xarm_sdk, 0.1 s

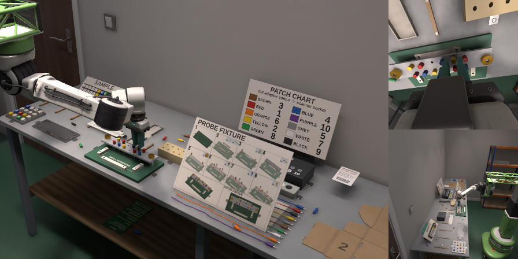R 718 -193 86, 0 0 -100, 1 -100 0, 21. Base. Camera -480 -1333 1079, 71 50 -49, 59 -81 3
arm.set_servo_cartesian([717.9, -193.2, 85.9, -180.0, -0.2, 0.3])
arm.set_gripper_position(193)
base.move(0.0, 0.0, 0.0)

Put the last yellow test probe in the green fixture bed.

arm.set_servo_cartesian([718.0, -193.3, 88.5, -180.1, -0.1, 0.3])
arm.set_gripper_position(545)
